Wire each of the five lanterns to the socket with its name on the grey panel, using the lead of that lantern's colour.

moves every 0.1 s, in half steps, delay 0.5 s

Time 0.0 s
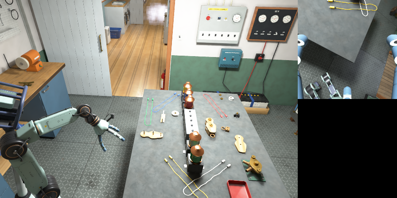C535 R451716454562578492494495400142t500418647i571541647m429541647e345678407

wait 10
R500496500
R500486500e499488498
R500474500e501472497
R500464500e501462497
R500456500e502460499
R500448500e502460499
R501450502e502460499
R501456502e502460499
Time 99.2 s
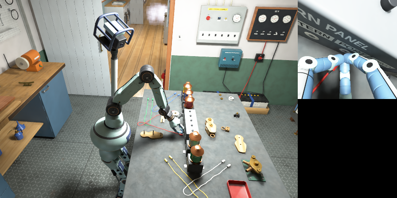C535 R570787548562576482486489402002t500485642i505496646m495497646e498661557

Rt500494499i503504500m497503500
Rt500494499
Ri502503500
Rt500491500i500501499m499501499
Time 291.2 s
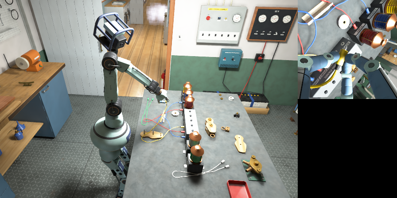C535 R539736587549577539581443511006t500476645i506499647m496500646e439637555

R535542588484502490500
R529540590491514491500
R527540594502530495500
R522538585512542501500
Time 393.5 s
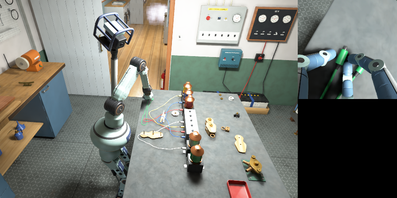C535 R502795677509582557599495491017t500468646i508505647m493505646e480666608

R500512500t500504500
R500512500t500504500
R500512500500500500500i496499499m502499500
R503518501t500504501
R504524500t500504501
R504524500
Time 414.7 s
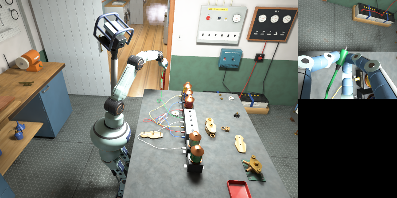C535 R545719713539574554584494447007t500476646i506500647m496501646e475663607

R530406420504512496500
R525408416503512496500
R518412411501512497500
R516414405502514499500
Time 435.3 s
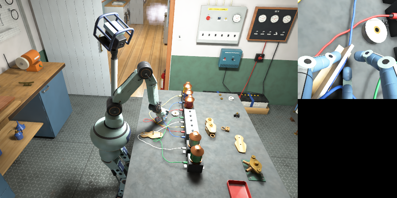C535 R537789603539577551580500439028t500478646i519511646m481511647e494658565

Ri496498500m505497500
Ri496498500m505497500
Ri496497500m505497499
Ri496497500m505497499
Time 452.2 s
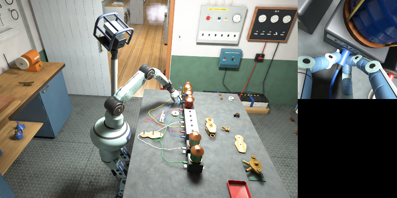C535 R579788653557582492493495400005t500479645i503502646m495502647e497683609

Rt500492500
Rt500507501i504503501
Rt500512502i505503502
Rt500510501i507503502
hold
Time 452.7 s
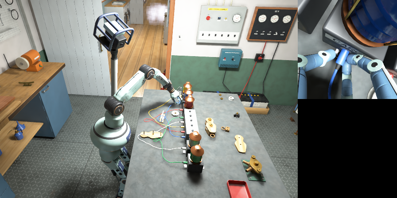C535 R579788652557582492493495400019t500464644i507503646m492503647e497683609

Rt500503500i508502503
R502500499
Ri508501503
R502498499t500502501i516509499m488507500
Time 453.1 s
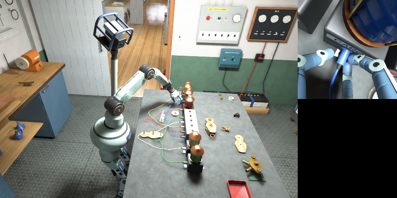C535 R579788652557582492493495400019t500467645i508505646m491505647e497683609

R496488497t500499502i521512499m482510500
R489476496t500499501i524513499
R477464498i525512500m490506500
R461450497t500499500i522509501
R445438485501496497500i506502501
R436426469503490492500i494497502
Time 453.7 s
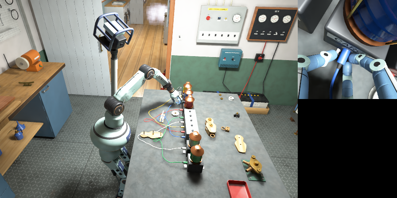C535 R578788652557582492493495400018t500471645i510506646m490506647e497683609

R435420454504484489500i491495502
R439420445504484489500i492496501
R447426448505486491500
R455434453503488492500
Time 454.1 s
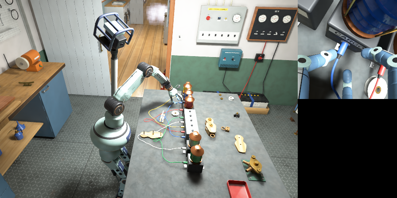C535 R573780652557582492493495400049t500470647i534519645m474515647e492676607

R469454464502492495500
R480472477501496497500
R490486489500498500500
hold
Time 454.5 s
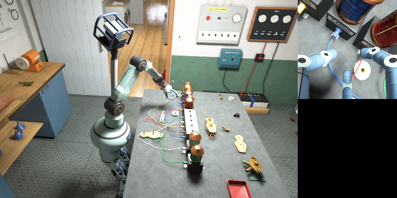C535 R559763643564577500503498400046t500470647i528516647m474515647e479657594

hold
hold
hold
hold
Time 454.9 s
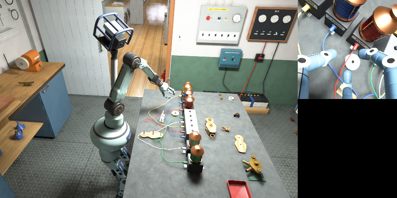C535 R552753635567574507510500400044t500470647i526515647m474515647e470647583

hold
hold
hold
hold
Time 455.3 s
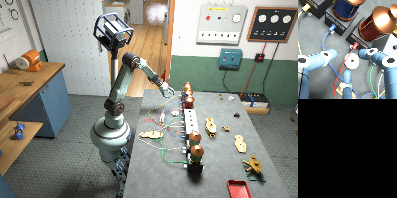C535 R551752635567574507510500401044t500470647i526515647m474515647e469647582

hold
hold
hold
hold
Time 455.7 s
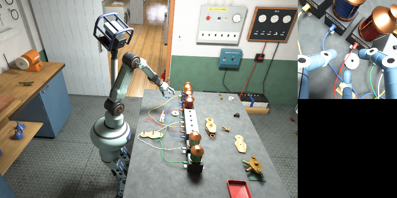C535 R551752635567574507510500401044t500470647i526515647m474515647e469647582

hold
hold
hold
hold
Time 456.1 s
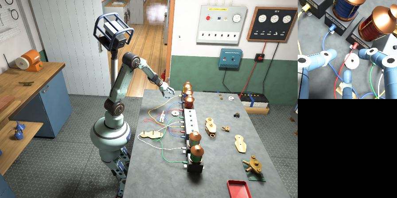C535 R551752635567574507510500401044t500470647i526515647m474515647e469647582

done
